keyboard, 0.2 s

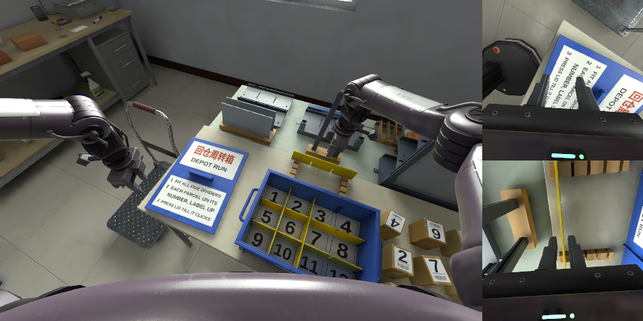R 355 604 475, 0 100 -1, -41 -1 -91, 16. L -324 549 303, 0 100 0, 0 0 100, 40. Base. Head 0 54. Camera 1512, 0 81 58, 100 0 0

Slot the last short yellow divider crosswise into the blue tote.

R> f28 w1
